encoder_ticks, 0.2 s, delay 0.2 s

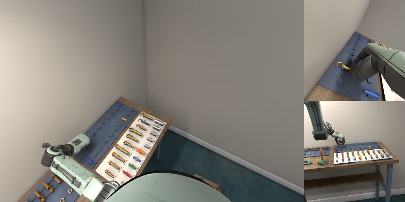R joints -76 22 71 -40 -84 98, 355 535 45, 10 18 -98, 96 -29 5, 10, tips 20 36 149, 21 77 150, 8 52 90, -13 48 79. Torso joints 783. Base. Camera 105 21 910, 63 18 -76, 27 -96 0
1185,2295,2851,1589,1089,3158,10,20,36,149,21,77,150,8,52,90,-13,48,79,783,0,0,2048

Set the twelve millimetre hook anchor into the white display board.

1183,2297,2817,1581,1115,3183,1,20,42,149,22,71,151,8,52,89,-14,48,80,783,0,0,2048
